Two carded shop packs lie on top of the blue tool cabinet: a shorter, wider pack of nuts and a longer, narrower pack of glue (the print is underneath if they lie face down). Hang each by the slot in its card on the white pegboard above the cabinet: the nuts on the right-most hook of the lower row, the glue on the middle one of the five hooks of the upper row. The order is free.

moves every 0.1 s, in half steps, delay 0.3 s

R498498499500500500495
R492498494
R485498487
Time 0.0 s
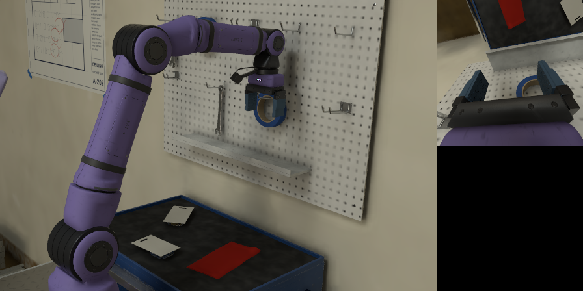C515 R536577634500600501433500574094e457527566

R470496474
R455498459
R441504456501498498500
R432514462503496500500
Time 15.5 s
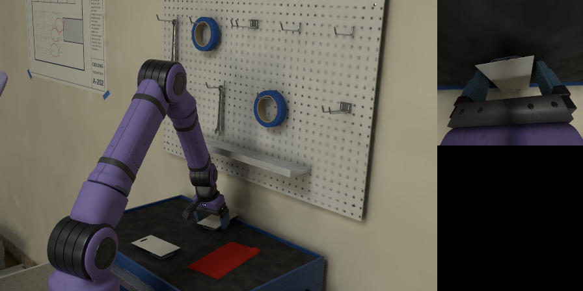C515 R502682680518594530415500553089e465552609

R498498499
R498498499500500500494
hold
R498498499500500500494
R498498499500500500494
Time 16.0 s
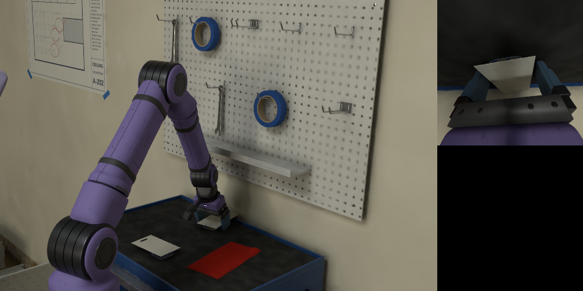C515 R503682680518594530415500553089e465552609

R498498499500500500494
R500498497500500500494
R500498497500500500494
hold
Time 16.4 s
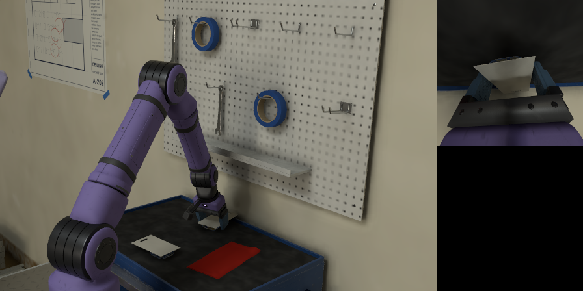C515 R503682680518594530415500553075e465553609

R498498499500500500494
hold
hold
R493490495
R486480488
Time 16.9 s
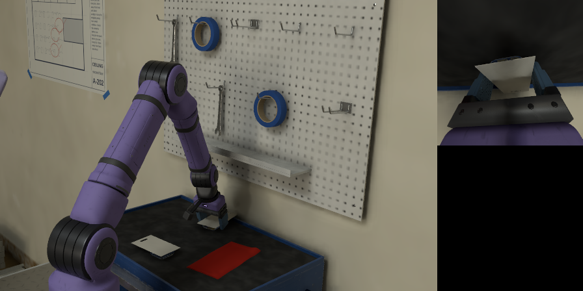C515 R503682680518594530415499553072e465552609

R476462476
R465448466501500498500
R458436456503502495500
R453428448505504493500
R450424443506506492500
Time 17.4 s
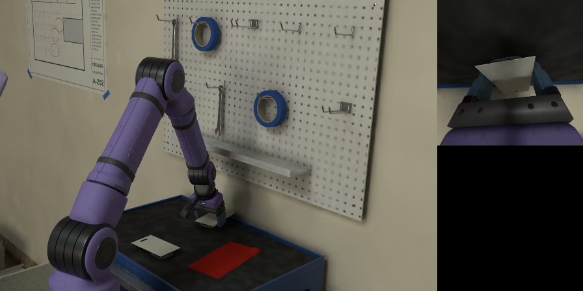C515 R499676677518594530415500553072e460546603

R449424440509506491500
R452422440510506490500
R455420442510506490500e424452410
R460412445511506488500e437458398
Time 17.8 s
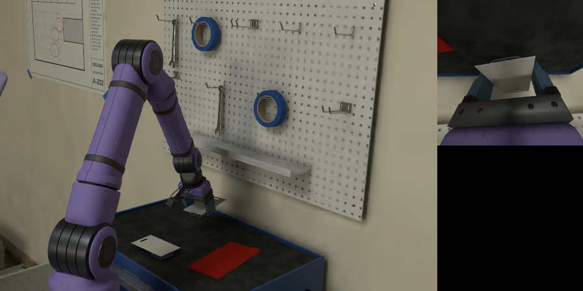C515 R489662666524591533417502556072e443533589

R470406452511506488500e455464390
R479398461514508488500e474470384
R492396470515508486500
R502390480515508486500
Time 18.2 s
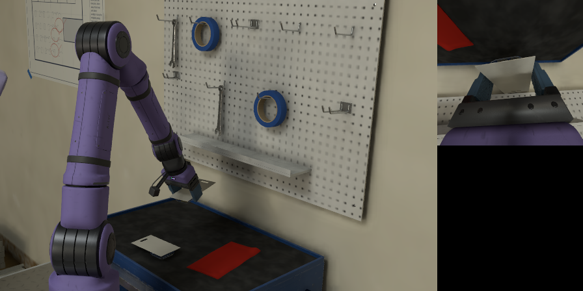C515 R479641652533585540420503559072e429524567

R511388488515508486500
R516390494515508486500
R519390497516506487500
R521388498516506487500
